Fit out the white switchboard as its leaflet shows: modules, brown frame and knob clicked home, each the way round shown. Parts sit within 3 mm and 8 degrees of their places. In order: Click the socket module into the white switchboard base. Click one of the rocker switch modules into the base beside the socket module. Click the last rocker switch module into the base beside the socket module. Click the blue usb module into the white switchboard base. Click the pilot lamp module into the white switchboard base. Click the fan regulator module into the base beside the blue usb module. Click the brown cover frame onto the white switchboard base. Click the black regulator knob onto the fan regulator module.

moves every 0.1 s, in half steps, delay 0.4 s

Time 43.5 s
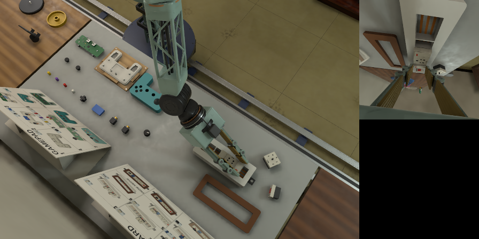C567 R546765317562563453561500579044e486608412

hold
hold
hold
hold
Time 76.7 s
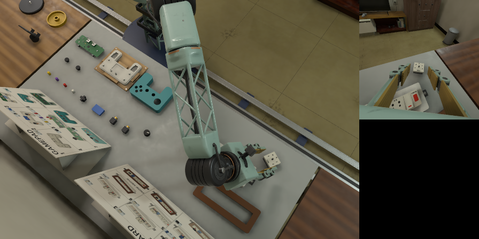C567 R569759319564572527539500408065e494656404

R510510503
R517520508
R525528511
R531534512
R531534512500500500500
R525528509
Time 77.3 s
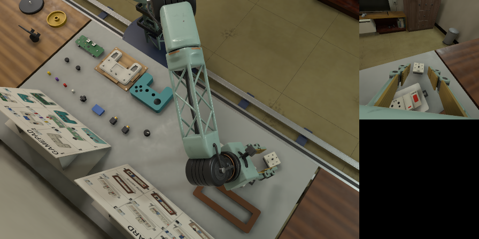C567 R570760319564572527539500408065e494657404

R519522509
R513514506
R508508503
hold
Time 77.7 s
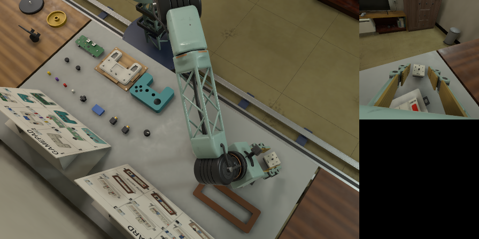C567 R576766322564572528539500408065e498661405

R500500500500500500472
hold
hold
hold
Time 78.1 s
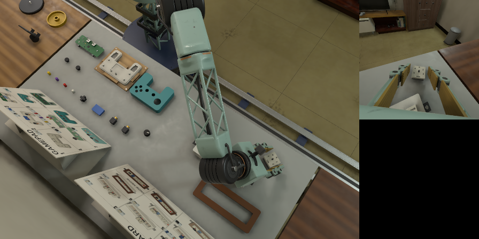C567 R579770323564572528539500408065e500663405

hold
hold
hold
hold
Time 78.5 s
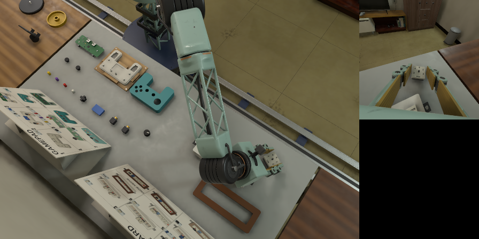C567 R579770323564572528539500408048e500663405

R500496500
R502488498500502498500
R504478497500508498500
R504472497498514498500
R502472500498524498500
R499476504498530498500
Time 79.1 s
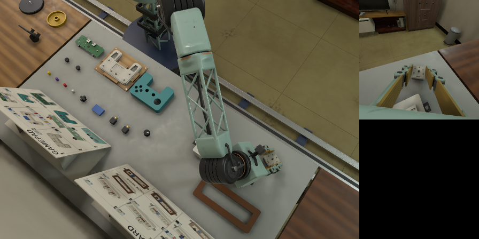C567 R579770323564572528539500408046e500662405

R495480505498536500500
R491480509498540502500
R487480510498542502500
R480482514500544502500
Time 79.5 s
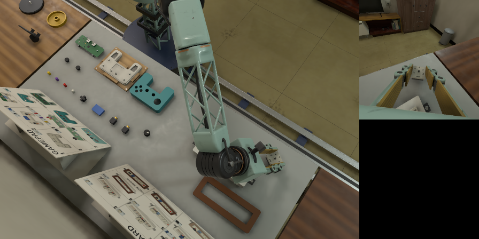C567 R580765322569569521530499404046e499649406

R472482514504548502500
R466482516504550502500
R464482515506548501500
R464486513508546499500
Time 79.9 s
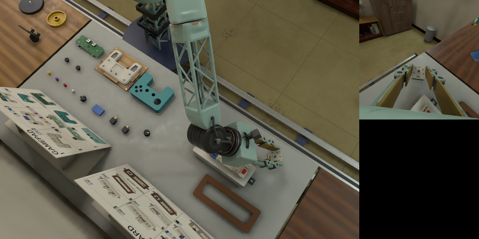C567 R578761324574567498500497400046e497624410

R460486513508546499500
R458486513508546497500
R458488511506546497500
R461490509504544497500
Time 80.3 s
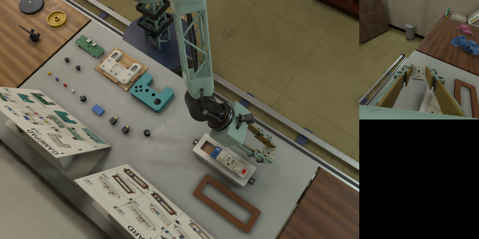C567 R571757327569567473465499406046e497605416

R461488507502542498500
R461490507502542498500
R461492505502542500500
R461492505500542502500
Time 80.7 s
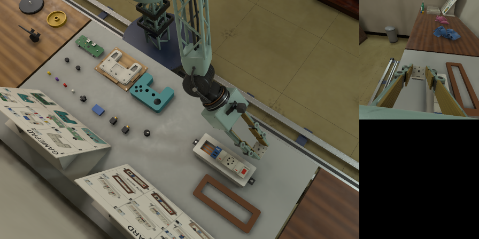C567 R562755330559567455436505423046e499594421

R461492505499542504500
R459492503497544506500
R459492503497544508500
R459496503497544510500
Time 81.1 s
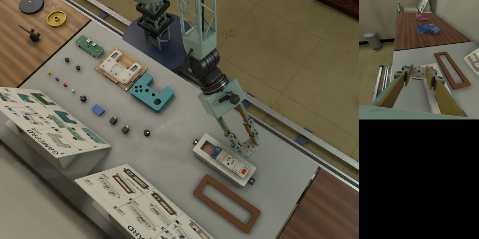C567 R554753332546566441416509446046e502587425

R460496501499546510500
R460498501499546510500
R462498501501546510500
R464500501501546508500
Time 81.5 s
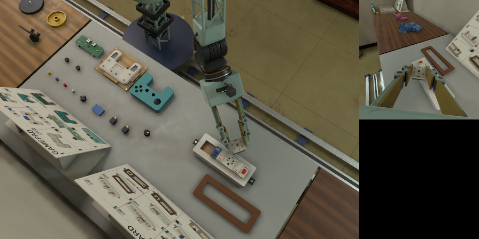C567 R544752334526567431404508472046e509583430

R464502499501546506500
R466502498499548506500
R468506498501548504500
R474510499501548504500
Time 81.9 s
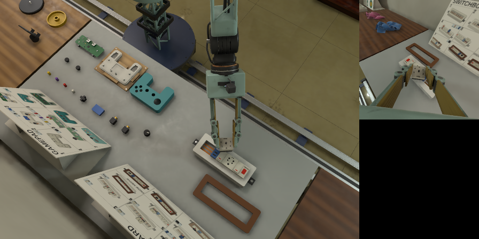C567 R535751335502568427400503501046e518583434

R476514497502546502500
R482516496502540500500
R488518498502532500500
R494516497500520500500
